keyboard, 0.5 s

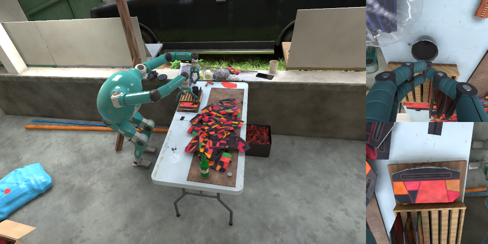R -99 1209 1657, -1 100 0, -97 0 22, 126, tips 0 -94 132, 12 91 135, -12 93 134. L -23 1220 1957, -7 94 -33, 97 -1 -23, 0, tips 0 6 144, 12 -9 146, -12 -9 146. Base. Camera 1312, -7 66 75, 99 11 0

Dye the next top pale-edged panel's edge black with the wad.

R> d2 f41 w4
